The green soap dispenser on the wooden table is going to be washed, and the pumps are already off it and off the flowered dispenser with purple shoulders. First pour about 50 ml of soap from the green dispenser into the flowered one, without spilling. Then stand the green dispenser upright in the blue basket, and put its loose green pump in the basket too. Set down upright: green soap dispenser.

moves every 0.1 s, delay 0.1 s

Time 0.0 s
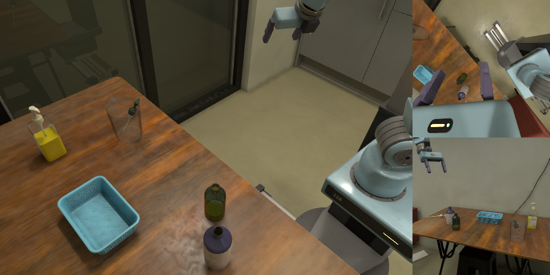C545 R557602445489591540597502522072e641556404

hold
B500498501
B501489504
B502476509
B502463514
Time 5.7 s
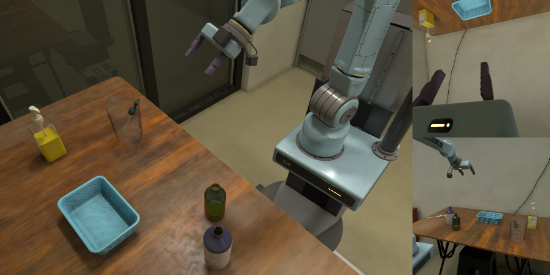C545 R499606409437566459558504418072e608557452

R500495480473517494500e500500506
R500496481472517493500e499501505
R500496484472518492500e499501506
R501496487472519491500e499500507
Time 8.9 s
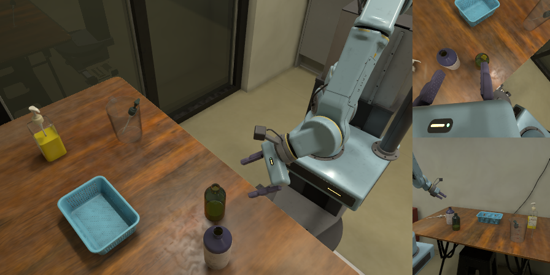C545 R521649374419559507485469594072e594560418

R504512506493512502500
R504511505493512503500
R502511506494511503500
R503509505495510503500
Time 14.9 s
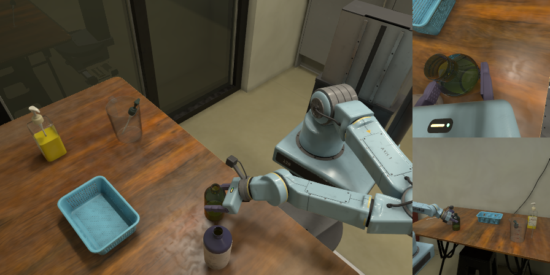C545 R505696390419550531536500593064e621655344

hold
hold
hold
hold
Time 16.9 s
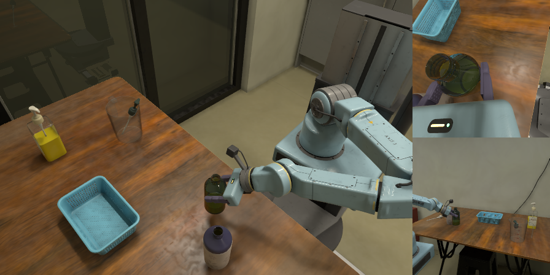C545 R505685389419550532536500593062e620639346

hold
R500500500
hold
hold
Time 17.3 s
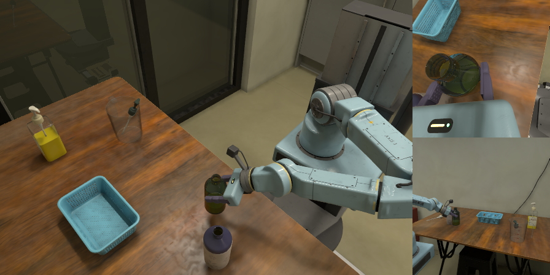C545 R505685389419550532536500593062e621639346

hold
hold
hold
hold
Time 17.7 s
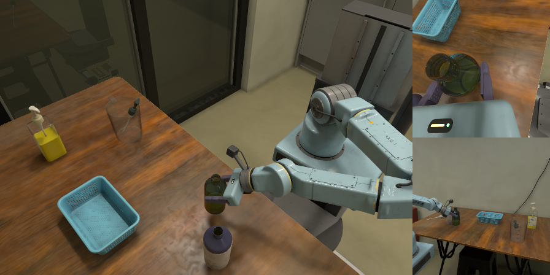C545 R505685389419550532536500593062e621639346

hold
hold
hold
hold
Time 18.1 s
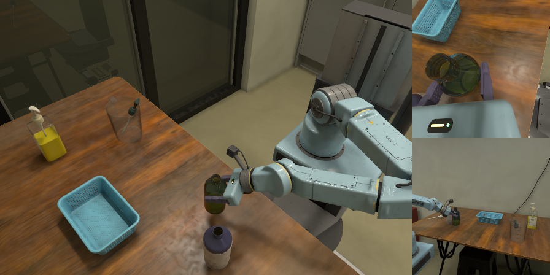C545 R505685389419550532536500593062e621639346

hold
hold
hold
hold
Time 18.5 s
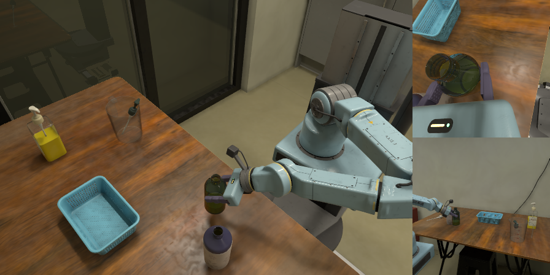C545 R505685389419550532536500593062e621639346

hold
hold
hold
hold
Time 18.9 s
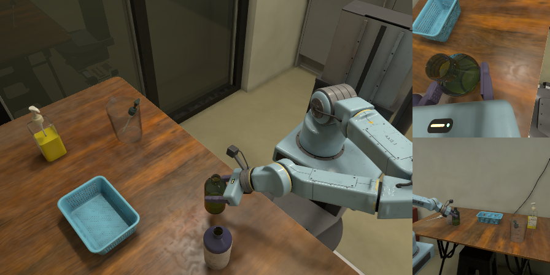C545 R505685389419550532536500593062e621639346

hold
hold
hold
hold
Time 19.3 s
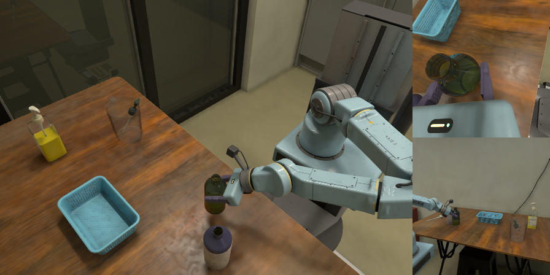C545 R505685389419550532536500593062e621639346

hold
hold
hold
hold
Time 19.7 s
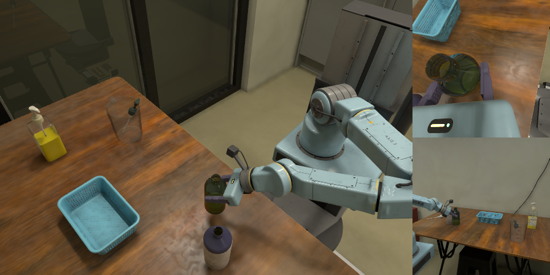C545 R505685389419550532536500593062e621639346

hold
hold
hold
hold
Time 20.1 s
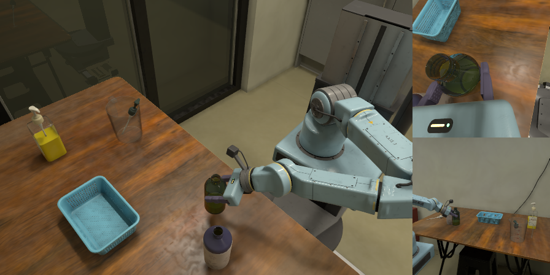C545 R505685389419550532536500593062e621639346

hold
hold
hold
hold
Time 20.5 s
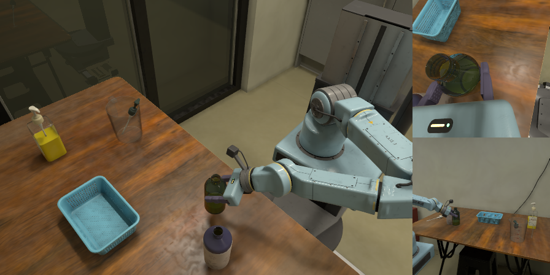C545 R505685389419550532536500593062e621639346

hold
hold
hold
hold
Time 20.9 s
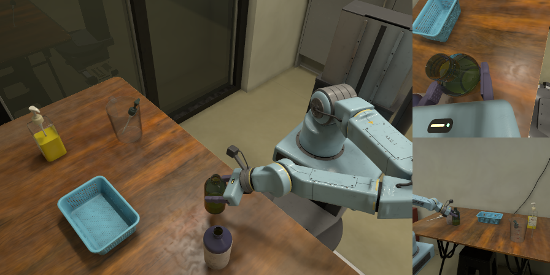C545 R505685389419550532536500593062e621639346

hold
hold
hold
hold
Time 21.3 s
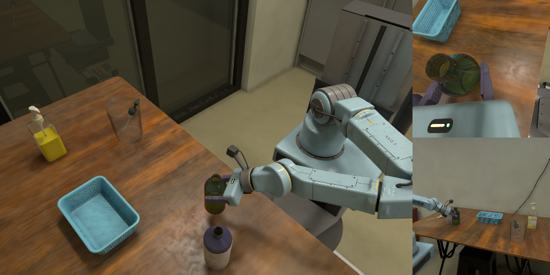C545 R505685389419550532536500593062e621639346

hold
hold
hold
hold
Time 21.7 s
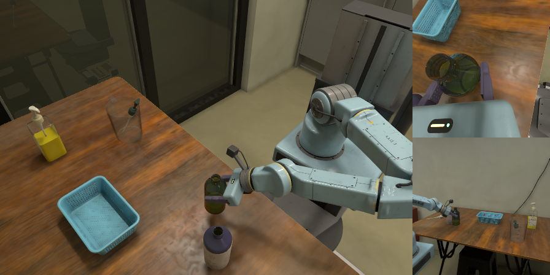C545 R505685389419550532536500593062e621639346

hold
hold
hold
hold
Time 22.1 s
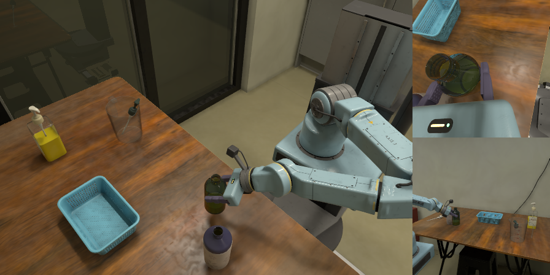C545 R505685389419550532536500593062e621639346

hold
hold
hold
hold
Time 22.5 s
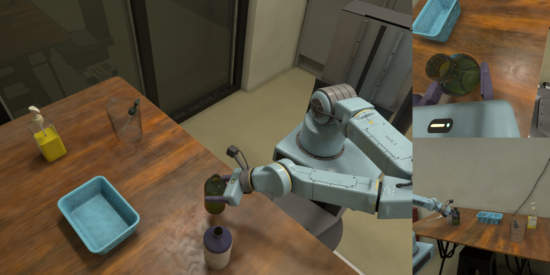C545 R505685389419550532536500593062e621639346

hold
hold
R500499499501498499500
R500499498503496497500
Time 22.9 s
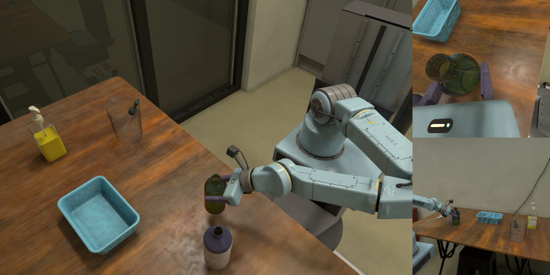C545 R505685389419550531536500593062e621639346

R501498497507493495500
R500497495509490494500
R500496494510489493500
R500496494510489492500
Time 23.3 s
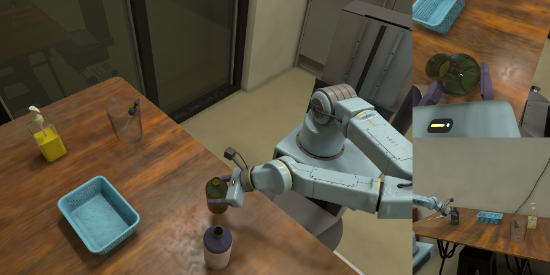C545 R505684388420553527524487596062e621640346

R499496494511489492500
R499496494511488492500
R499496494511488492500
R498495493511488492500
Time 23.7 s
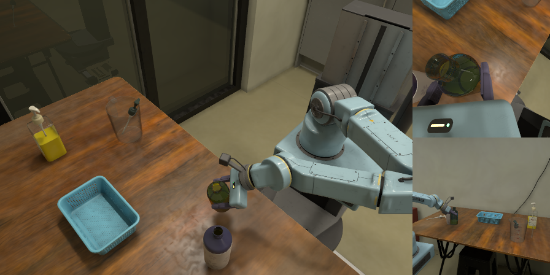C545 R505683385422559522504469595062e620636347

R497495493511489492500
R497495493510489491500
R497495492510488491500
R497495492511488492500
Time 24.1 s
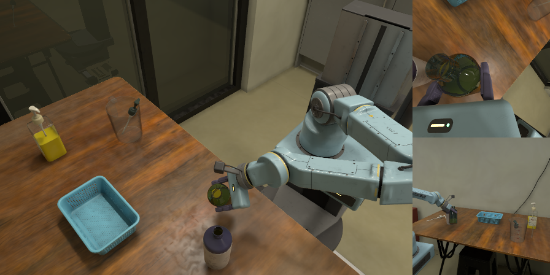C545 R504681382426565519483455588062e618629348

R497495491511489492500
R497495491511489492500
R496496491511488492500
R496496490511488492500
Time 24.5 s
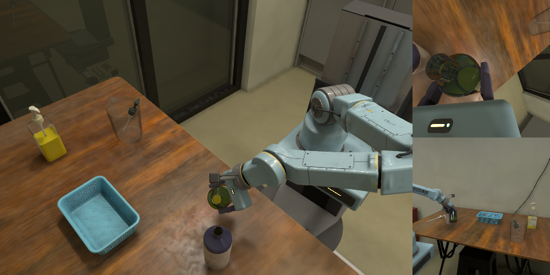C545 R503679378431570518462444574062e614621350

R496496490511489492500
R496495489511488492500
R495496489510488491500
R495496489511488491500
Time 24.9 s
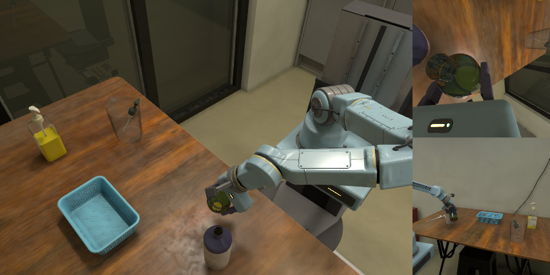C545 R501677374437576518443439555062e611616352

R495496488511489492500
R495496488511489492500
R495496488511488492500
R495496487511488492500
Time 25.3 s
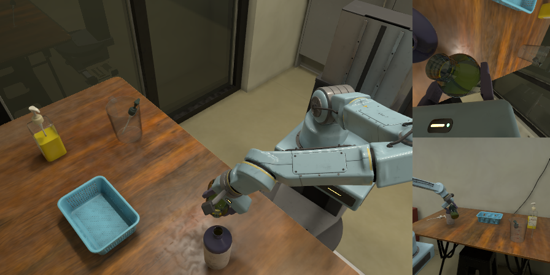C545 R498675369444580520427440533062e607613352

R495497486511488492500
R495498486511488492500
R496498488510490493500
R496498490508492494500
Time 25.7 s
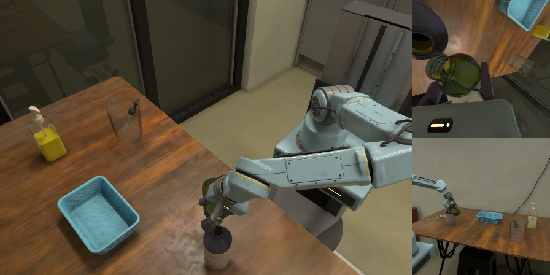C545 R497674363449583524416446510062e602612353

R497499492506494495500
R499499495503496497500
R500500498502498499500
hold
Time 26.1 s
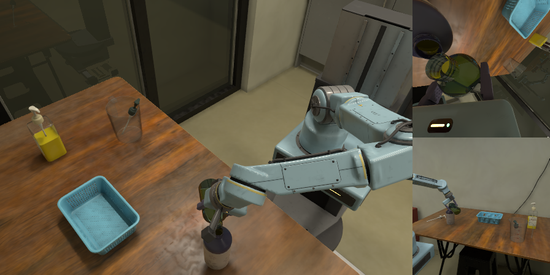C545 R496673360452584526413451499062e599612353

hold
R500499500
hold
hold
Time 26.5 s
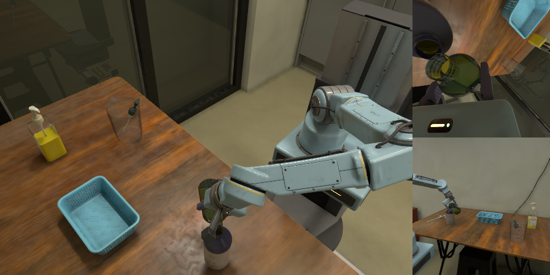C545 R495673360452584527413451498062e599612353

hold
hold
R501501502502500500500
R502502504505500501500
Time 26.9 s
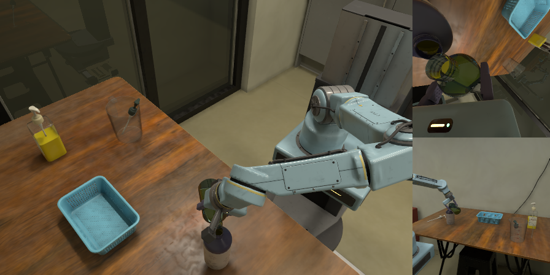C545 R495673360452583527413451498062e599612353

R501501502508500501500
R501498499511500501500
R501496497513500502500
R501495496514500502500
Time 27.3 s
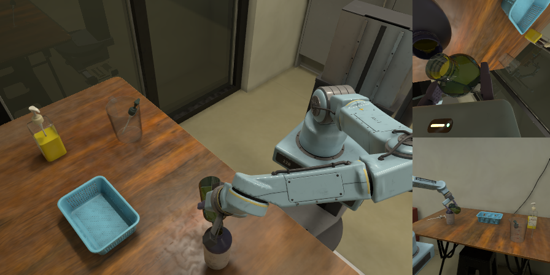C545 R496673361451578538414450491062e601618350

R500495496515500502500
R500494497515500502500
R501494497513500502500
R500495497511500502500
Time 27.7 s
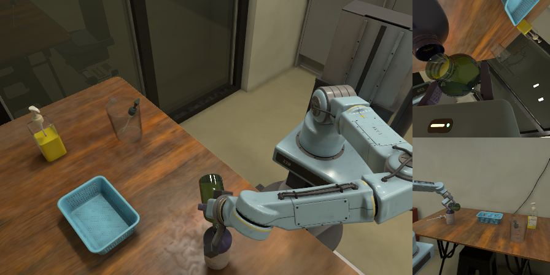C545 R496671359448567554415451480062e603628347

R500497498508500501500
R500498499505500501500
R500499500503500501500
R500499499502500500500
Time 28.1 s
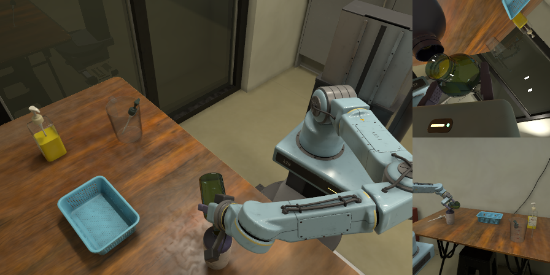C545 R496670358447560560416451475062e603633345

R500499499502500500500
R500499500
hold
R500499500501500500500
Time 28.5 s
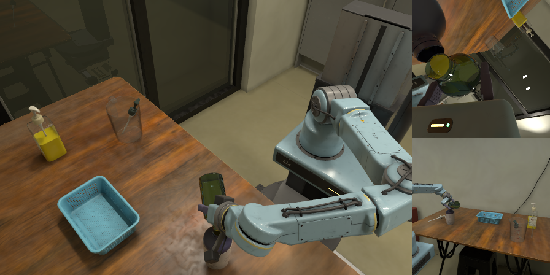C545 R496669358447558561416452474062e603634345

hold
hold
hold
hold
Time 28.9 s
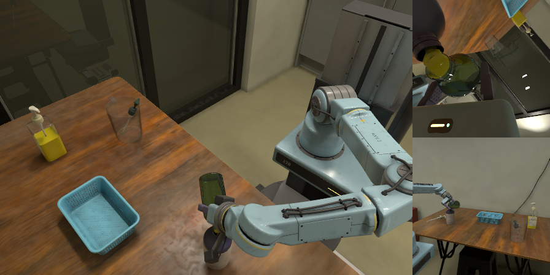C545 R496669358447558562416452474062e603635345

hold
R500500500501500500500
hold
hold
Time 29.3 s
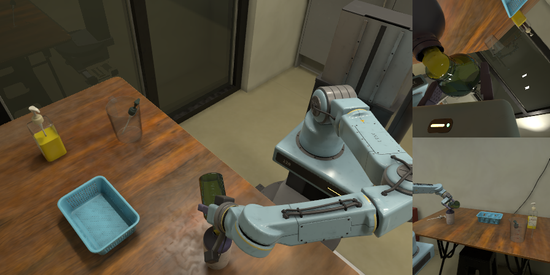C545 R496669358447557562416452473062e603635345

R501499500
R501499500501500500500
hold
hold
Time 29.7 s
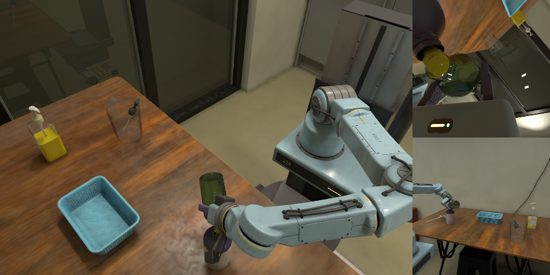C545 R497669358447557563417452473062e603635345

hold
hold
R500500499501500500500
hold
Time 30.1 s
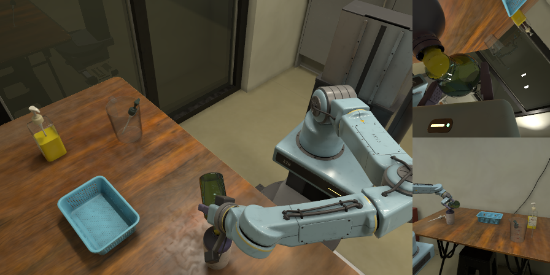C545 R496669358447557563417452473062e603635345

R500499500
hold
hold
R500500499501500500500
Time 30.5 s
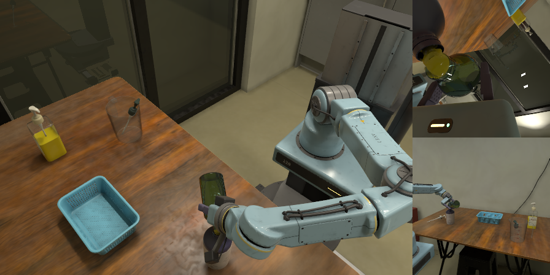C545 R496669358447556563417452473062e603635345

hold
hold
hold
R500499500501500500500
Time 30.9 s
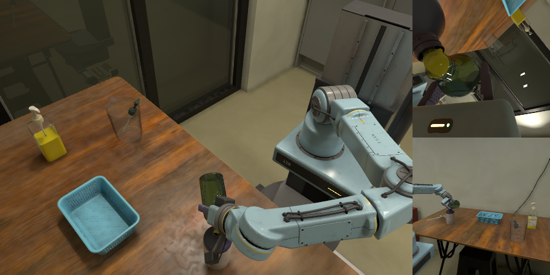C545 R496669358447556564417452472062e603636345

hold
hold
hold
R500500500501500500500
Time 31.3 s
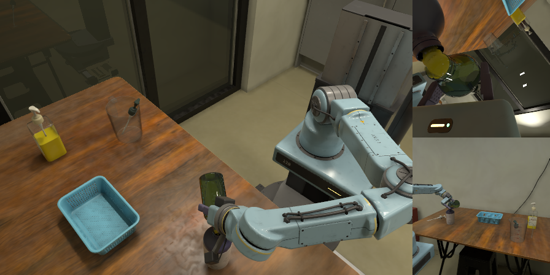C545 R496669358447555564417453472062e603636345

hold
hold
R500499500
R500499499501500501500
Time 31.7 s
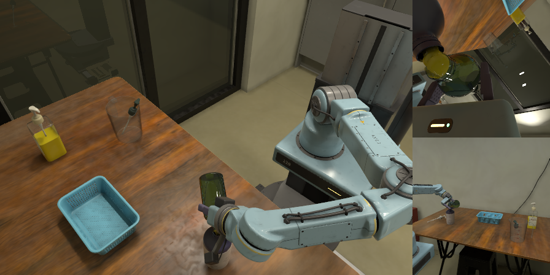C545 R496669358447555565417453471062e603636344

hold
R500500500501500500500
hold
R500500500
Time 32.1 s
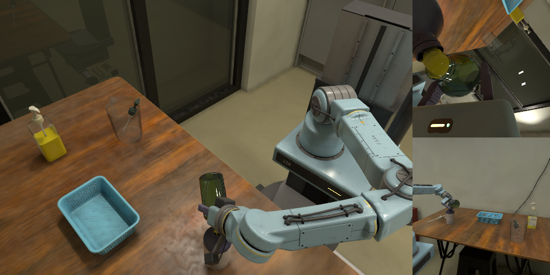C545 R496668358447554565417453471062e603637344

R501500500501500500500
hold
R500499500
hold
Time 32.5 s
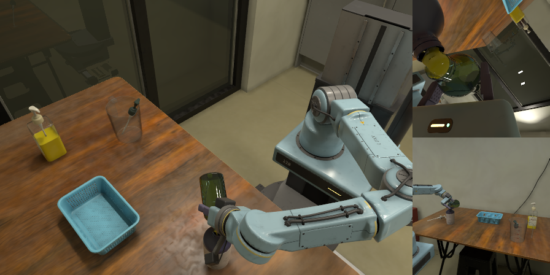C545 R497668358446553566417453470062e603637344

R500500499501500500500
hold
R500500500
hold
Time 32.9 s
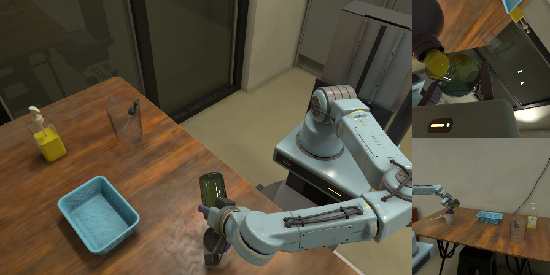C545 R496668357446552566417453470062e603638344

hold
hold
R500499500501500500500
hold
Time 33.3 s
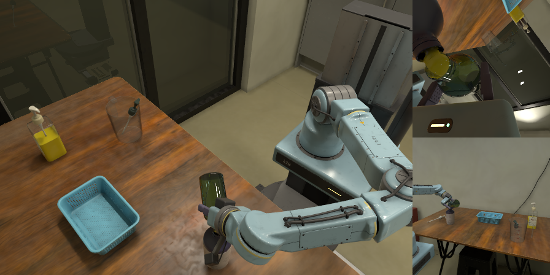C545 R496668357446552566417453470062e603638344

R500500499501500500500
R500500499501500500500
R500499499502500500500
hold
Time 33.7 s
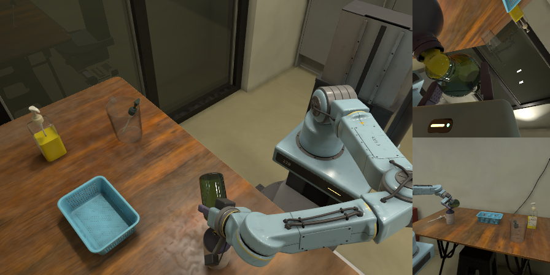C545 R496668357446551567417454469062e603638344

hold
R501500500501500501500
hold
hold
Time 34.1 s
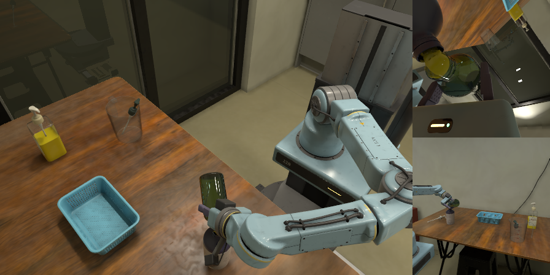C545 R497668357446549568417453468062e603639344

R499499500
R500499500501500500500
R500499500
R500499499501500500500
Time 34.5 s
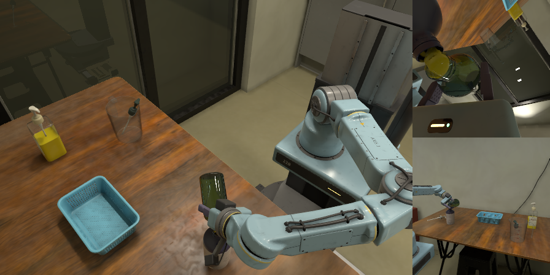C545 R497668357446549569417454468062e603640344

hold
R500500500501500500500
hold
R500500500501500500500
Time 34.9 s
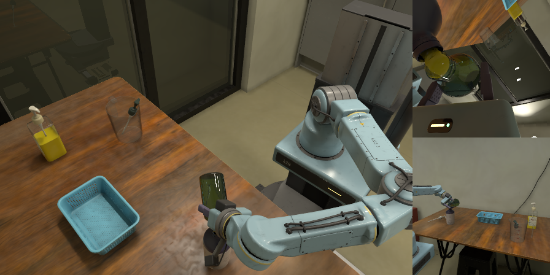C545 R496668357446548569417454467062e603640344

R500499499502500500500
hold
hold
R500500500501500500500
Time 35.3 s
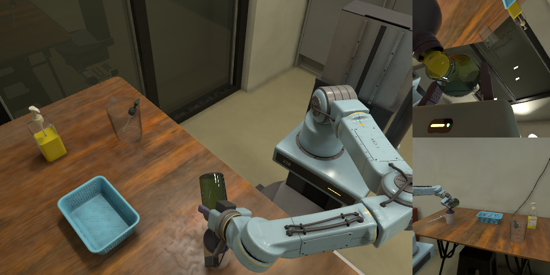C545 R496667357446547570417454467062e603641344

hold
R501499500501500500500
R501499500
R500500499501500500500
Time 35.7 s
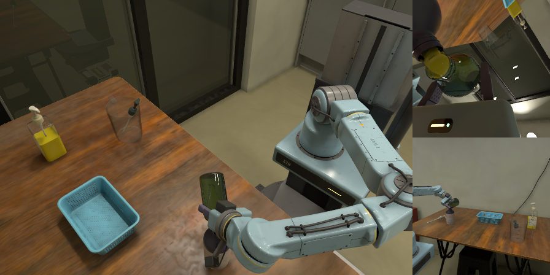C545 R497667357446546571417455466062e603641344

R500500499502500501500
hold
R500499500501500500500
hold
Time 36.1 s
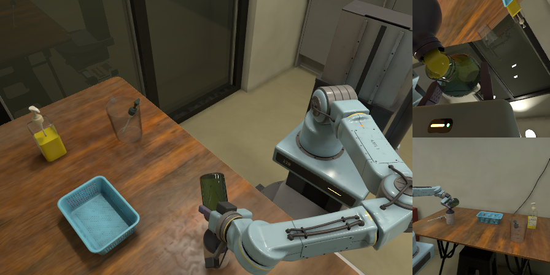C545 R497667356445544571418455465062e603642343

R500500501498500499500
R500502501494500499500
R500503503491500499500
R499504504490500499500
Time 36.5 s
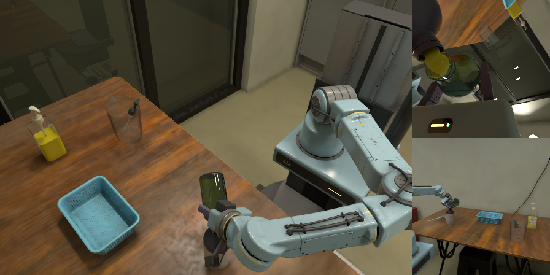C545 R497668357446548569417454468062e603640344

R500505504488500498500
R500506503487500498500
R500505503487500498500
R499505504487500498500
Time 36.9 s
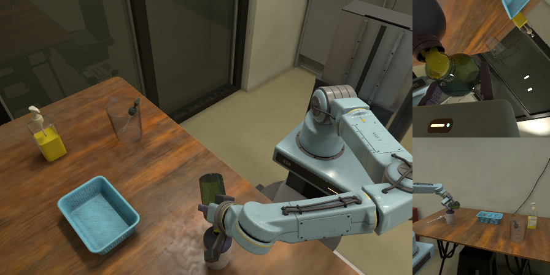C545 R496670358447561559416451476062e603634345

R499505504486500498500
R500505503486500497500
R500505503486500497500
R500504504486500498500
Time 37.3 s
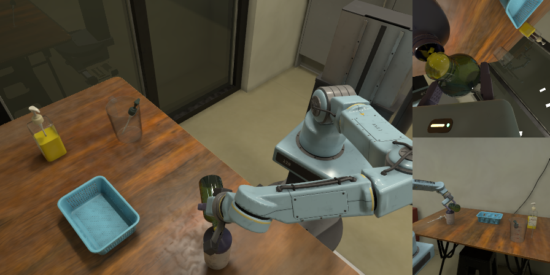C545 R496672360450574545414450487062e602624348

R500503503488500499500
R500503502489500498500
R500503501491500498500
R500502501493500499500
